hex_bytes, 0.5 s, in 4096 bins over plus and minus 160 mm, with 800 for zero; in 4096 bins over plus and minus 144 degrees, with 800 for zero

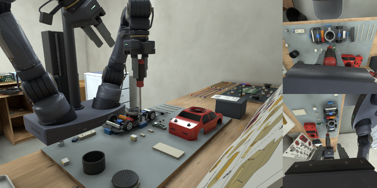R -111 -26 570, 44 74 50, -75 0 66, 48. L -6 85 665, 0 100 0, 76 0 65, 29. Base. Camera 298, 0 23 97, 100 1 0

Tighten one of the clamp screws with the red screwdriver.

8008008008008008008FA7FC8077DA7FF7FF820FFF800800800
